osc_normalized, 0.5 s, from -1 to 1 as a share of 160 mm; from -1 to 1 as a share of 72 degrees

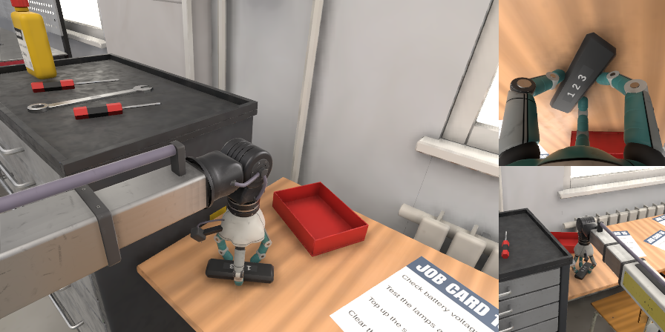R 492 -520 17, 0 0 -100, 99 -13 0, 51, tips 0 -37 147, 26 18 145, -26 18 145. Camera 14 -492 533, 86 -6 -50, -5 -100 4

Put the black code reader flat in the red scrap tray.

[0.001, -0.001, 0.223, 0.000, 0.000, 0.000, 0.49, 0.000, 0.000, 0.000, 0.010, -0.016, 0.004, -0.005, -0.011, 0.002]
